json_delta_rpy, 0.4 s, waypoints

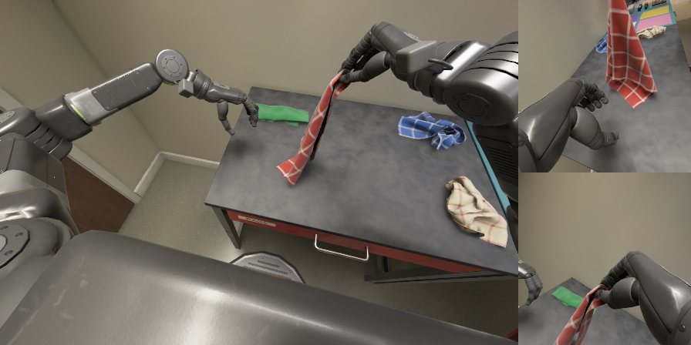R 461 -59 1184, 36 48 -80, 84 22 50, 0, tips 14 38 125, 17 50 125, 4 50 127, -13 47 122, -28 49 109. L 452 162 995, -18 -32 -93, -57 80 -16, 53, tips 15 -13 124, 21 -80 125, 4 -80 125, -13 -81 122, -27 -83 109. Base. Head 14 58. Camera 67 17 1410, 50 13 -86, 24 -97 0

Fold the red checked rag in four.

{"right": {"position": {"x": 0.7, "y": 5.7, "z": 20.3}, "rotation": {"roll": 0.7, "pitch": -1.0, "yaw": 0.5}, "thumb": {"thumb_x": 4.1, "thumb_y": 23.6, "thumb_z": -9.1}, "index": {"index_x": 2.3, "index_y": -12.8, "index_z": -5.3}, "middle": {"middle_x": 0.7, "middle_y": -9.0, "middle_z": -4.6}, "ring": {"ring_x": 0.0, "ring_y": 0.7, "ring_z": 0.0}, "little": {"little_x": 0.1, "little_y": 0.7, "little_z": 0.0}}, "left": {"position": {"x": 1.4, "y": 9.2, "z": -5.2}, "rotation": {"roll": -7.3, "pitch": 10.5, "yaw": 9.2}, "thumb": {"thumb_x": -0.1, "thumb_y": 0.1, "thumb_z": -0.4}, "index": {"index_x": 0.0, "index_y": -0.1, "index_z": 0.0}, "middle": {"middle_x": 0.7, "middle_y": 0.3, "middle_z": 0.7}, "ring": {"ring_x": 0.0, "ring_y": -0.1, "ring_z": 0.0}, "little": {"little_x": -0.2, "little_y": 0.1, "little_z": 0.1}}}
